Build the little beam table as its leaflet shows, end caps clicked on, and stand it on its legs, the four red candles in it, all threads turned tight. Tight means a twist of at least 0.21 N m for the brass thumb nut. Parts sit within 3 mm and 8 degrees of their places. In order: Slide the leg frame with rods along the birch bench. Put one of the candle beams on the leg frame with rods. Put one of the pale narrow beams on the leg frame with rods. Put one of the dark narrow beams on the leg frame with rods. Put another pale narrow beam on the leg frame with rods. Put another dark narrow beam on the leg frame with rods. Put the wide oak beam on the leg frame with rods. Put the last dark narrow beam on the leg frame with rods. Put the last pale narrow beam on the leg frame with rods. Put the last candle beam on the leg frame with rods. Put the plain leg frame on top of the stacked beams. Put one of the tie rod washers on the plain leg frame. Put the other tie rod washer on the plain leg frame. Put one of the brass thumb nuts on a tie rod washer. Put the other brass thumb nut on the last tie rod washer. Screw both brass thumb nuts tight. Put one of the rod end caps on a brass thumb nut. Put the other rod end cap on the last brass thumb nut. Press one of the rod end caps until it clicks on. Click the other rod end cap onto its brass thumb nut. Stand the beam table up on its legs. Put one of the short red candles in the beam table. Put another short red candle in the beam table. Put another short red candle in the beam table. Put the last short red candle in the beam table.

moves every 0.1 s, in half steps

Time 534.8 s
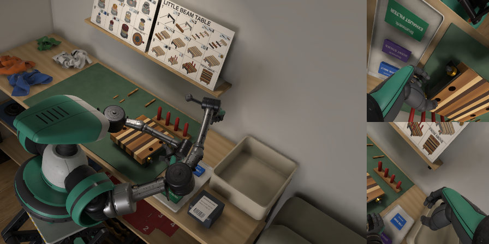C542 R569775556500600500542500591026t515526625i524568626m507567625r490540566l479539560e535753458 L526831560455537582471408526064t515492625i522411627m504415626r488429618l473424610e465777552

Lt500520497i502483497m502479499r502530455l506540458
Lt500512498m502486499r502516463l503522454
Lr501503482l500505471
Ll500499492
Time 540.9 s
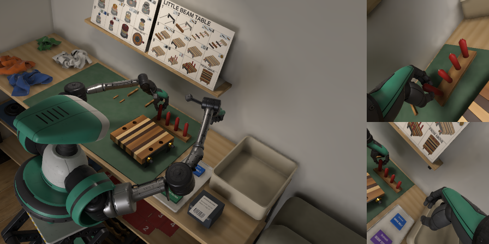C542 R569775556500600500542500591026t515526625i524568626m507567625r490540566l479539560e535753458 L516827636500600500413500451013t516469624i524440625m506441625r490460558l479460553e415786597

L500464500
L500472500t500488496r499499499l500499498
hold
hold
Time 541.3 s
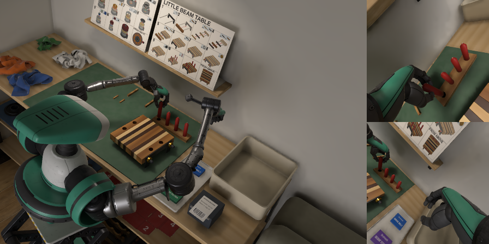C542 R569775556500600500542500591026t515526625i524568626m507567625r490540566l479539560e535753458 L516823636500600500413500451013t515469624i524440625m506441625r490459557l478459551e415783598

Lr500499499l500499499
hold
L498498499
L486494504
L473486507
L458474501
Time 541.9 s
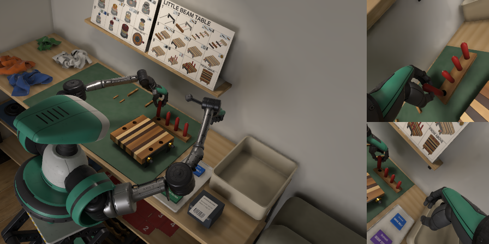C542 R569775556500600500542500591026t515526625i524568626m507567625r490540566l479539560e535753458 L514822637500600500413500451013t515469624i524440625m506441625r490458556l478458551e413783598

L453462486
L448446458
L447436432t500485496i498507498r500499499
L450442412t500483495i498508497m499508496
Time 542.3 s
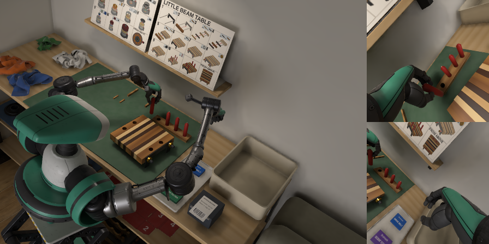C542 R569775556500600500542500591026t515526625i524568626m507567625r490540566l479539560e535753458 L504812630500600501413501451013t515469624i524440625m506441625r490458556l478458551e401781600

L453460407t501482494i498509497m499509496e441482502
L455486415
L459504432
L469516454497502501500
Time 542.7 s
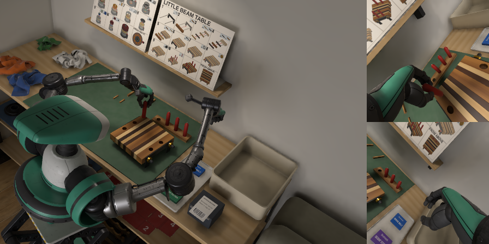C542 R569775556500600500542500591026t515526625i524568626m507567625r490540566l479539560e535753458 L495808614500600501413501451013t515468624i523440625m506441625r490457555l478458550e390779600

L480516474
L490510489t501484495
Lt500488497i499507498m500507497
hold
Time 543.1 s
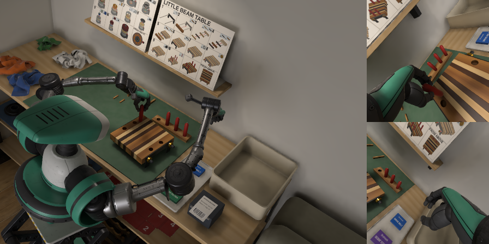C542 R569775556500600500542500591026t515526625i524568626m507567625r490540566l479539560e535753458 L492810610500600500413500451013t515468624i523440625m506441625r490457555l478458550e387780600

hold
L492498498503500499500i499506498
L485498498505500499500
L476500497506500497500
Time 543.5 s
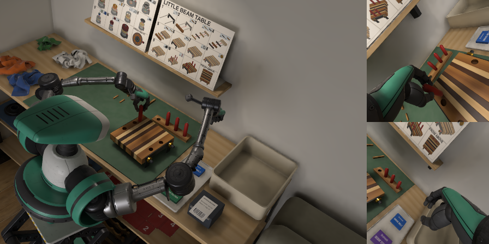C542 R569775556500600500542500591026t515526625i524568626m507567625r490540566l479539560e535753458 L491810610501600501413501451013t514469624i523440625m506441625r490457555l478458550e386780600

L472502497506500497500
L472504497506500497500
L477504496506500497500
L486506496505500499500
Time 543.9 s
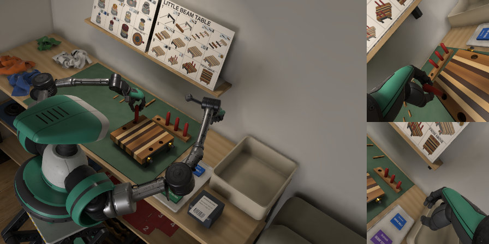C542 R569775556500600500542500591026t515526625i524568626m507567625r490540566l479539560e535753458 L486811610503600506413506451013t514469624i523440625m506441625r490457555l478458550e379780598

L492508498
L497510501
L499510502
L499510502
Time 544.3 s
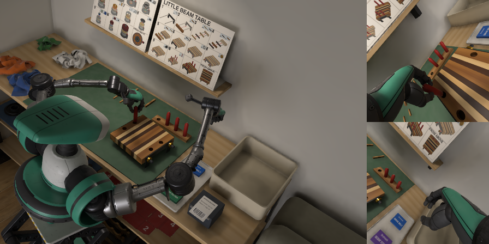C542 R569775556500600500542500591026t515526625i524568626m507567625r490540566l479539560e535753458 L485813610503600507413506451013t514469624i523440625m506441625r490457555l478458550e378780598

L498508499
L498508499t501486496i499507498
Lt501484495i499508497
Lt501482494m500508497
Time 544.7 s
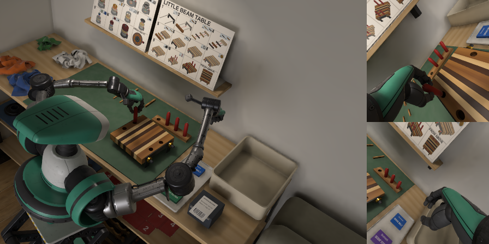C542 R569775556500600500542500591026t515526625i524568626m507567625r490540566l479539560e535753458 L485813609504600507413507451013t514469624i524440625m506441625r490457555l478458550e378780598

Lt501481494i498509497
hold
L500502500m500509496
L500496500
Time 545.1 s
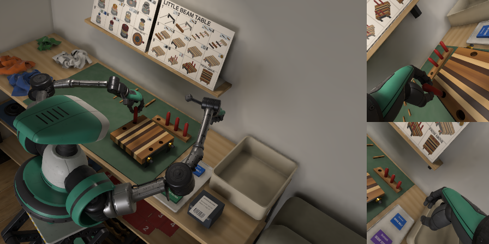C542 R569775556500600500542500591026t515526625i524568626m507567625r490540566l479539560e535753458 L485813609503600507413507451013t514468624i523440625m506441625r490457555l478458550e378780598

L500494500500500500500
Lt501485495i499508497m500508497
Lt501488496i499507497m500506497
L500502500
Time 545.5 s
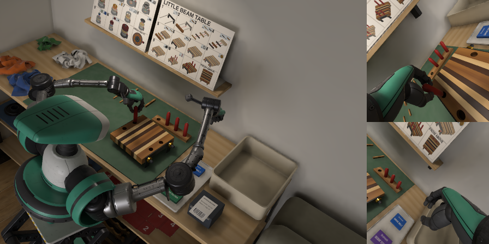C542 R569775556500600500542500591026t515526625i524568626m507567625r490540566l479539560e535753458 L485813610503600507413507451013t514469624i524440625m506441625r490457555l478458550e378780598

L500506500i499506498
L499510502
hold
L498506499t502485496i498507498m499507498
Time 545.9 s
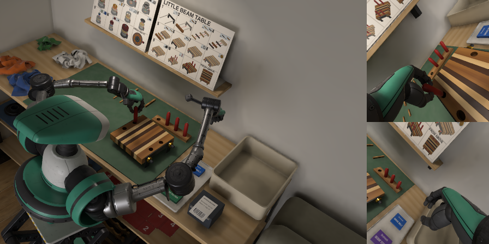C542 R569775556500600500542500591026t515526625i524568626m507567625r490540566l479539560e535753458 L485813610504600508413507451013t514468624i524440625m506441625r490457555l478458550e378780598

Lt502484495i498508497m499508497
Lt502482494i498510497m499509497
L499506502m500509496
hold
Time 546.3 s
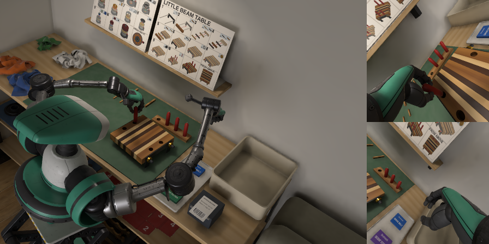C542 R569775556500600500542500591026t515526625i524568626m507567625r490540566l479539560e535753458 L485813610504600508413507451013t515468624i524440625m506441625r490457555l478458550e378780598

L500500500
L500494500
hold
Lt501488497i499506498m500506498
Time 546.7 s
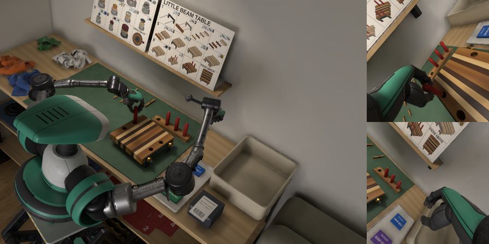C542 R569775556500600500542500591026t515526625i524568626m507567625r490540566l479539560e535753458 L485813610503600507413507451013t515468624i524440625m506441625r490457555l478458550e378780598

L498500499
L498504499
L498508499
L500508500
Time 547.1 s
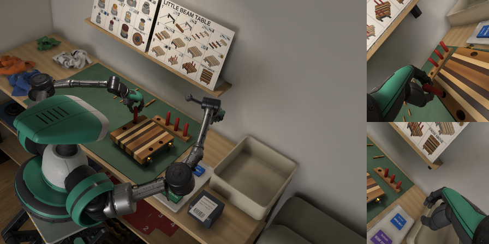C542 R569775556500600500542500591026t515526625i524568626m507567625r490540566l479539560e535753458 L485813610504600508413507451013t514469624i524440625m506441626r490457555l478458550e378780598

L500508500t502486495i498507497
Lt502484495i498508497m500508497
Lt502482494i498509497m499509496
hold
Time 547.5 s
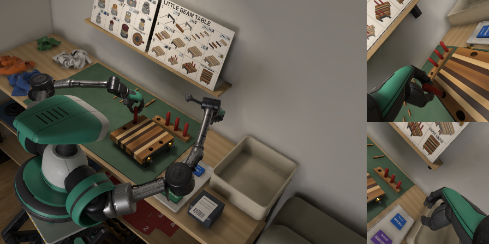C542 R569775556500600500542500591026t515526625i524568626m507567625r490540566l479539560e535753458 L485813610504600508413507451013t515468624i523440625m506441625r490457555l478458550e378780598

hold
L499500502
L500494500
L500494500
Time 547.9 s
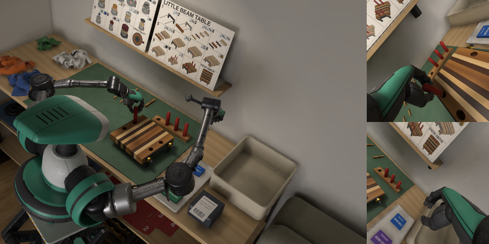C542 R569775556500600500542500591026t515526625i524568626m507567625r490540566l479539560e535753458 L485813610503600507413507451013t514468624i523440625m506441625r490457555l478458550e378780598

Lt502488497i499507498m500506498
L497500501
L497504501
L498508499t501487496
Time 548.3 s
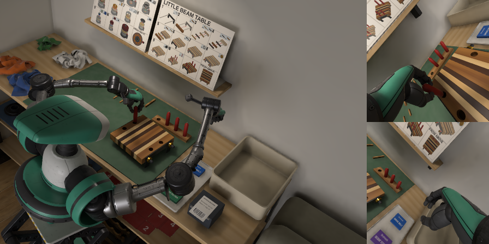C542 R569775556500600500542500591026t515526625i524568626m507567625r490540566l479539560e535753458 L485813610503600507413507451013t515469624i524440625m506441626r490457555l478458550e378780598

L501510498
L500508500t501486496i498508497
Lt501485495i498509497m500507497
Lt502483494i498510496m500508496
Lt502482494
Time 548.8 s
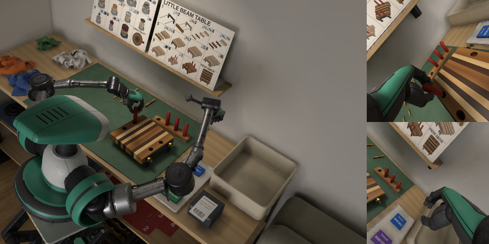C542 R569775556500600500542500591026t515526625i524568626m507567625r490540566l479539560e535753458 L485813610504600508413507451013t515468624i523440625m506442625r490457555l478458550e378781598

hold
L500504500
L500498500
L500494500
L498494499
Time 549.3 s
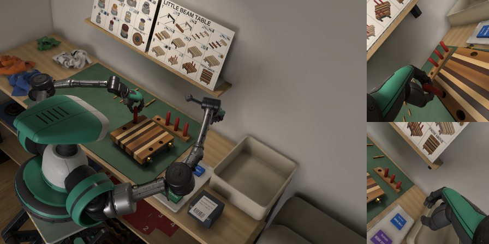C542 R569775556500600500542500591026t515526625i524568626m507567625r490540566l479539560e535753458 L485813610503600507413506451013t515468624i523440625m506441625r490457555l478458550e378781598

L498496499t501488497i499507498m500505498
L498502499
L500506500
L500510500t501487496
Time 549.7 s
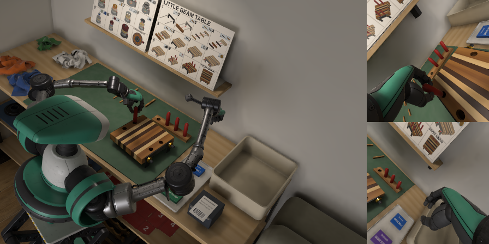C542 R569775556500600500542500591026t515526625i524568626m507567625r490540566l479539560e535753458 L485813610504600508413507451013t515469624i524440625m506441625r490457555l478458550e378781598

L500508500
Lt501485495i499508497m500506497
Lt501484495i498509497m500507497
Lt501482494i498510496m500508497
hold
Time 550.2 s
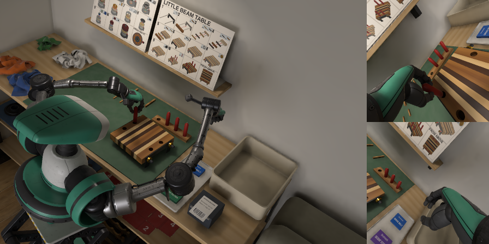C542 R569775556500600500542500591026t515526625i524568626m507567625r490540566l479539560e535753458 L485813609504600508413507451013t514468624i523440625m506441625r490457555l478458550e378781598

hold
L500500500
L500494500
L499494502
